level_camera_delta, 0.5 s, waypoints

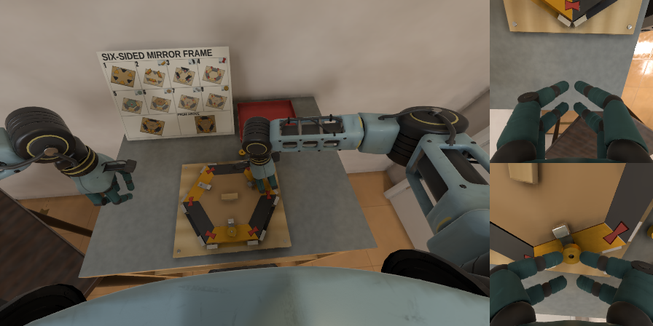R 59 548 284, 14 99 4, -26 0 97, 18, tips 18 -17 108, 19 17 108, -19 14 107, -19 -14 106. L -313 447 193, 0 100 0, 10 0 -99, 7, tips 19 12 131, 19 -11 131, -19 -12 131, -19 11 131. Base. Head -5 58. Camera 587, 0 85 53, 100 0 0

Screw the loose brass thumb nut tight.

R493502478500644499485t500501499i500497499m500500500r500500500 L500500500500500500501i500500500m500500500r500500500 B500500500
